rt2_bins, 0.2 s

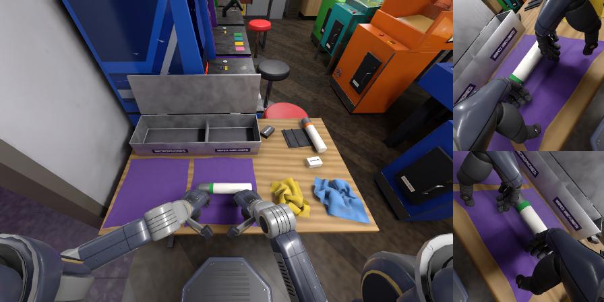R 322 -56 26, -2 0 -100, 90 43 -2, 46, tips 15 16 124, 21 77 125, 4 77 125, -12 78 122, -28 80 109. L 321 92 25, -2 0 -100, -91 41 2, 46, tips 15 -16 124, 21 -77 125, 4 -77 125, -12 -78 121, -27 -79 109. Base. Head 0 52. Camera 107 1 659, 61 0 -79, 0 -100 0

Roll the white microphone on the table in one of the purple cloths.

0 128 128 126 128 128 128 133 128 128 128 128 128 128 128 128 128 128 128 128 128 128 128 129 128 125 128 128 128 134 128 128 128 128 128 128 128 128 128 128 128 128 128 128 128 128 128 128 128 128
